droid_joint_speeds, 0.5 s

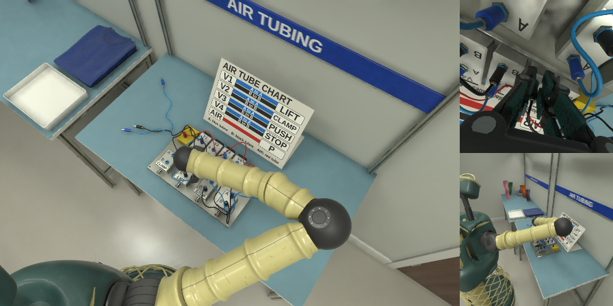R joints 147 60 26 136 -107 -64 93, 596 -344 82, 40 -16 -90, 37 93 0, 12. Torso joints 575. Base. Camera 90 -446 1191, 43 0 -90, -1 -100 0

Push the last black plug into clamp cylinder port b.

[0.02, 0.00, 0.00, 0.00, 0.03, -0.01, -0.01, 0.75, 0.001, 0.000, 0.000, 0.000]
